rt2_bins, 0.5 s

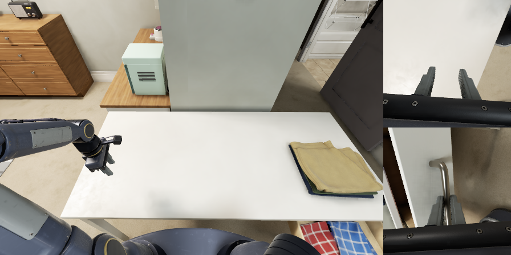R -6 -618 724, 78 -1 -62, -62 0 -78, 11. L 383 318 961, 1 -8 -100, -99 -16 0, 40. Base. Head 0 49. Camera 48 0 1577, 66 0 -75, 0 -100 0

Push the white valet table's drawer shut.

0 172 128 128 128 128 128 255 128 128 128 128 128 128 162 128 128 128 128 128
